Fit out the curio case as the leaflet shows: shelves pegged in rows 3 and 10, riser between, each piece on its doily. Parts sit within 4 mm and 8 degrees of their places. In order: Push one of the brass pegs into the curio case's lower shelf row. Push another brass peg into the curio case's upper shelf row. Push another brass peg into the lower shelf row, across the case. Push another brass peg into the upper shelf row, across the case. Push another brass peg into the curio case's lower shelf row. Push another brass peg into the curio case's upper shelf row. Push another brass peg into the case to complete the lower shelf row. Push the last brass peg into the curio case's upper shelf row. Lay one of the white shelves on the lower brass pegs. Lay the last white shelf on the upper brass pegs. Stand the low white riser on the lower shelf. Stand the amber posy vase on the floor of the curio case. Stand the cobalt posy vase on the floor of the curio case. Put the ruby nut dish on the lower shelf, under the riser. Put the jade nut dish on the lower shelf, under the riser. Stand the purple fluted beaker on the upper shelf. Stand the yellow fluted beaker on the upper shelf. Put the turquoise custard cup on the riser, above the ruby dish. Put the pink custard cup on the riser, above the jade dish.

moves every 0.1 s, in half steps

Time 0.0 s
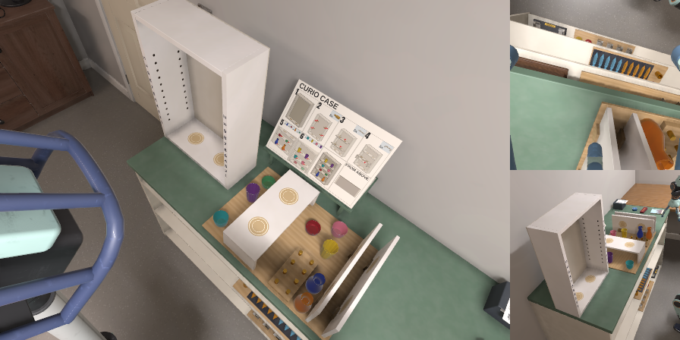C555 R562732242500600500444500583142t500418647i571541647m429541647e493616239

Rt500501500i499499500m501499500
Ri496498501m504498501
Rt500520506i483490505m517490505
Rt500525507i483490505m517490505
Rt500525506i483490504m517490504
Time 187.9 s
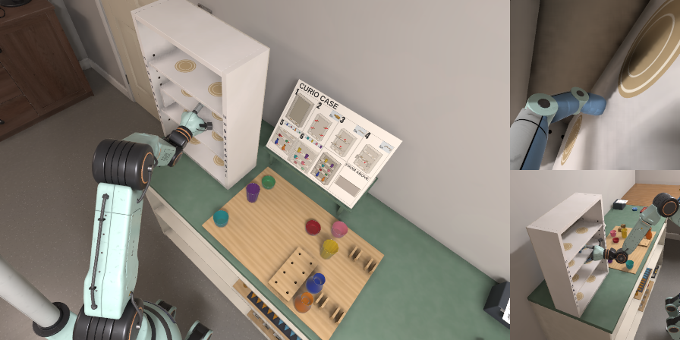C555 R466698456545493589497600509045t500503634i535525647m465529647e437637342

R489500488502498499500
R494502492
R498508496
R499510498
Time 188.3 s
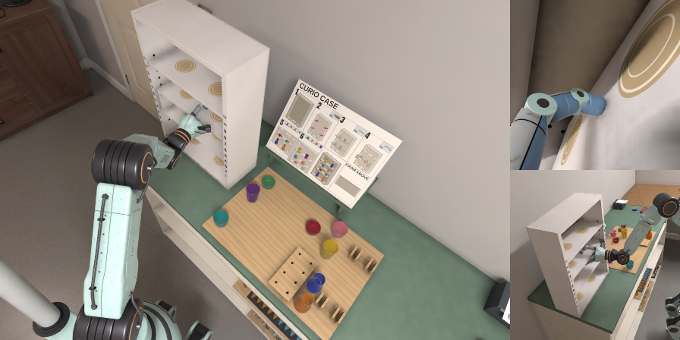C555 R465699454544493590498600509045t500503634i535525647m465529647e437637342

R499506498
hold
hold
hold
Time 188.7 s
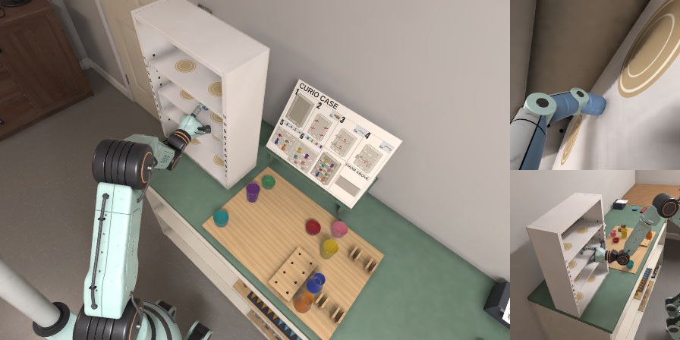C555 R465700454544493590498600509045t500503634i535525647m465529647e437637342

R500500500t500504497i499497500m501495500
Rt500501499i500501500m500501500
Rt500499499i502501500m498501500
Rt500496500i504502500m496502500
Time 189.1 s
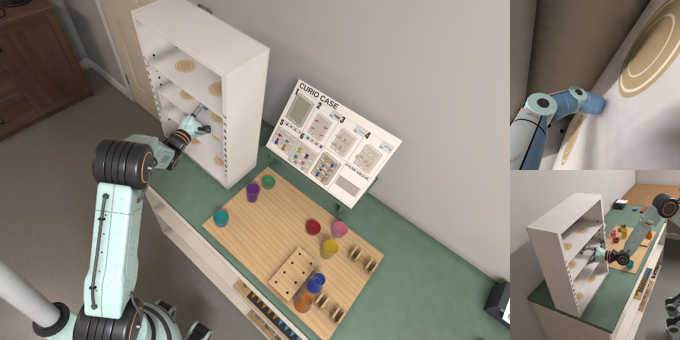C555 R465699454544492590498600509046t500501634i536527647m465531647e437637342

Rt500483505i510503500m489502500
Rt500458510i523508499m477508499
Rt500461510i526510497m476505499
Rt500472506i523508496m487501499
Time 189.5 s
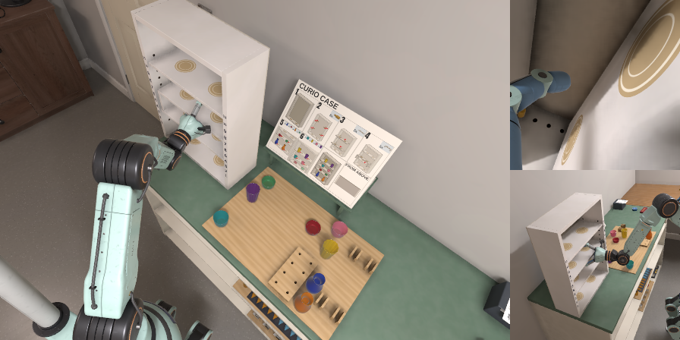C555 R465699454544492590498600510101t500462646i559535646m442537647e437637342

Rt500486501i509503498m499496500
Rt500491500i497498501m506495500
Ri493497502m508494500
Rm509495500
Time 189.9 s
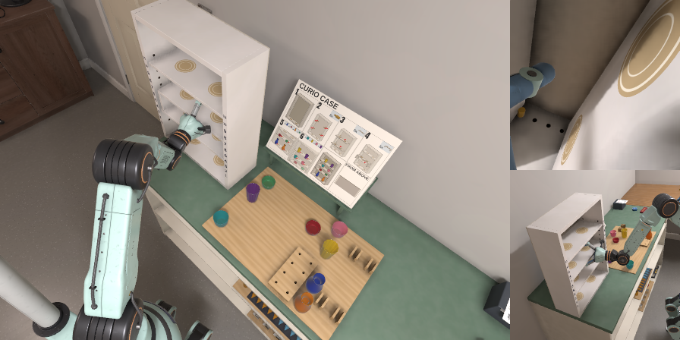C555 R465700454544493590498600509105t500450647i560535646m447532646e437637342

Ri496498501m507495500
Ri495497500m506495500
Ri493496500m505495500
Ri492495500m505495500
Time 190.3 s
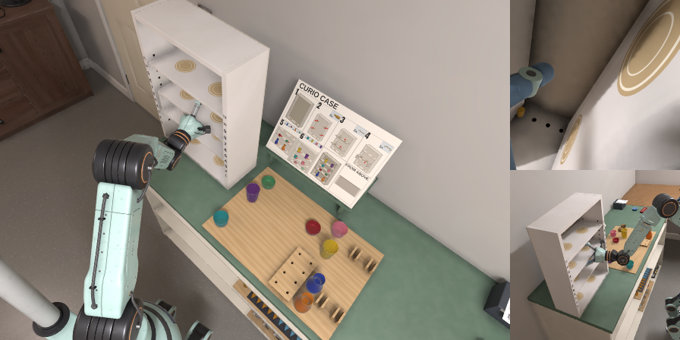C555 R465700454544493590498600509097t500450647i554531647m451530646e437638342

Ri491495500m504495500
Ri491495500m504494500
hold
hold
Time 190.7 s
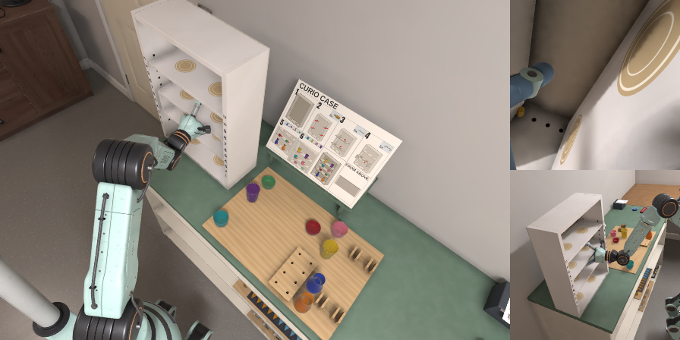C555 R465700455544493590498600509089t500450647i544526647m452530646e437638342

Rm503494500
Rm503493500
hold
R500500500
R500502500m503492501
R500504500
R498504496
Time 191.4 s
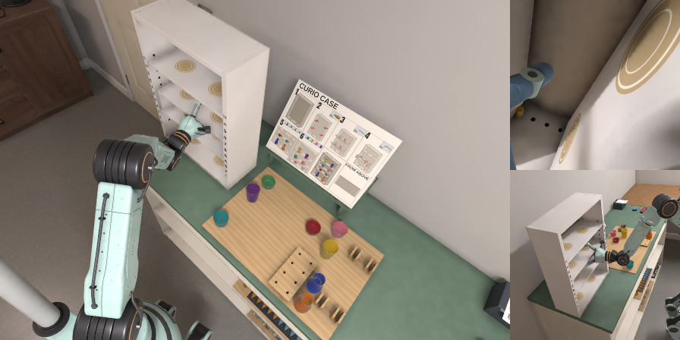C555 R465700455544493590498600509088t500450647i544525647m453527647e437638343

R495504491
R487504480
R475504464m501497500
R463500445m500498499
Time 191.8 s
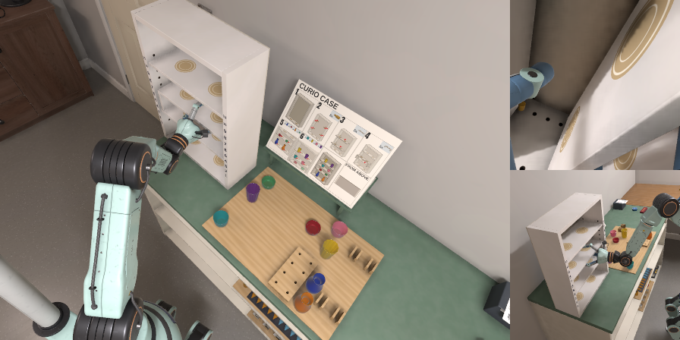C555 R462701450544493590498600509086t500450647i544525647m454524647e435636342

R450498429m499499499
R447492422m499500499
R446482420m499501500
R453472430m500502500
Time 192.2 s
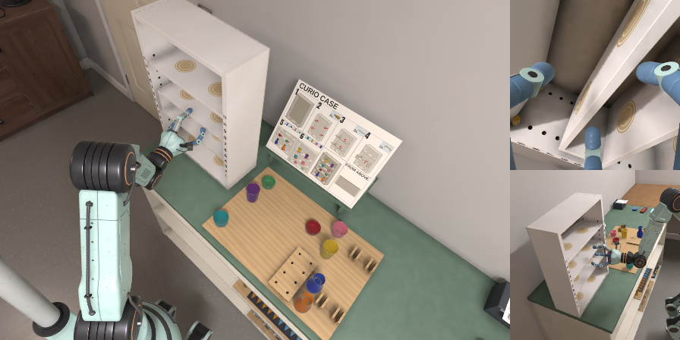C555 R451699433544493590498600509086t500450647i544525647m454524646e431629333

R463466445m503501500
R476474465
R491488487m502500500
hold
